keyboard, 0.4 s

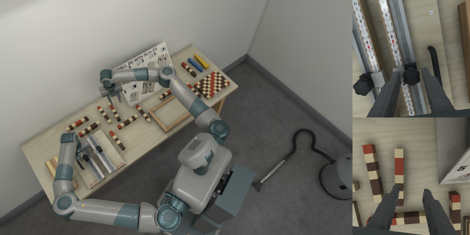R -364 1345 836, 0 100 0, 91 0 41, 44. L -514 1398 477, 0 100 -1, -82 0 -57, 41. Base. Camera 1472, 2 88 47, 100 -2 0

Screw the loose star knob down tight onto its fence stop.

L> q46
